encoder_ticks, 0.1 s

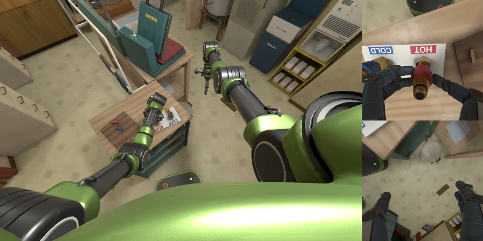R joints 10 57 21 1 -112 2, 690 -328 202, 10 -2 -100, 97 -21 10, 126, tips 0 -75 146, 12 74 147, -12 74 147. L joints -25 24 59 -32 -101 -60, 551 63 74, 1 -5 -100, -11 99 -5, 27, tips 0 22 128, 12 -23 131, -12 -21 130. Torso joints 831. Base. Camera 97 -16 956, 42 -10 -90, -23 -97 0
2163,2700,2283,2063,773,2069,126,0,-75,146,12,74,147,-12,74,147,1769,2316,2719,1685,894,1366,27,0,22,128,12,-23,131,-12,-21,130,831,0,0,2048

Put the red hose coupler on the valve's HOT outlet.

2163,2700,2283,2063,773,2069,126,0,-75,146,12,74,147,-12,74,147,1769,2319,2702,1687,907,1374,13,0,13,124,12,-14,127,-12,-14,127,831,0,0,2048
